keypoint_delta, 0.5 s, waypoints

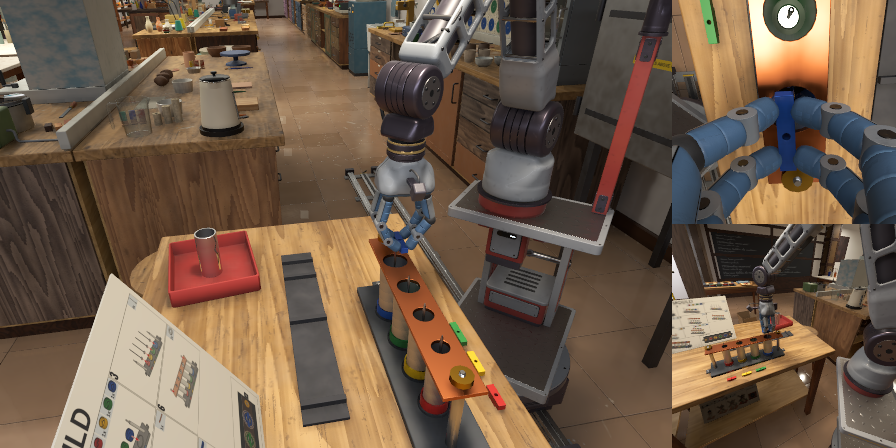R 106 396 665, 1 100 0, -99 1 -14, 7, tips 19 -10 146, 18 12 146, -18 14 146, -18 -9 146. Base. Camera 572, -1 48 88, 100 2 0

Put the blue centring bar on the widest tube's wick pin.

R494507499492501499506500501t500509496i500486494m500487495r500514494 B500500500
